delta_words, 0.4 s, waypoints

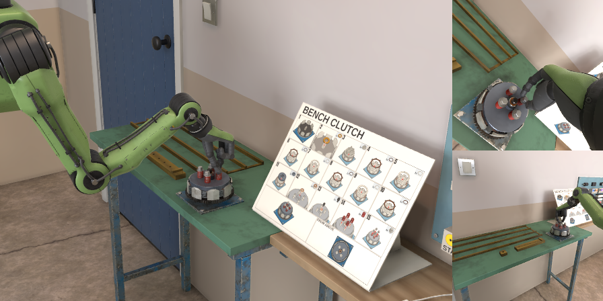R -15 746 1614, 9 99 -8, 74 -2 67, 0, tips 5 38 124, 26 56 125, 7 44 68, -10 41 61. Base. Camera 844, 0 40 92, 100 -1 0

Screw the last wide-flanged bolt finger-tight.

R right 0t516512498i494486495m500500501r500500502
